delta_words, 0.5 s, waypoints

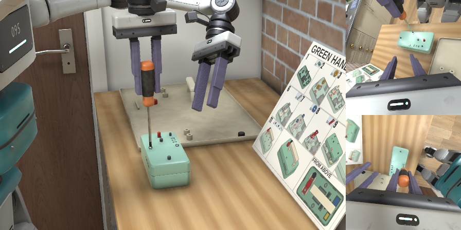R -68 365 1123, 0 100 0, -96 0 -27, 29. L 60 429 1185, -24 75 -61, -58 40 72, 46. Base. Camera 574, -1 36 93, 100 3 0

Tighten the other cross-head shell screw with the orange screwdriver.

R up 6 ccw 21 close 28 L right 1 away 1 B500500500
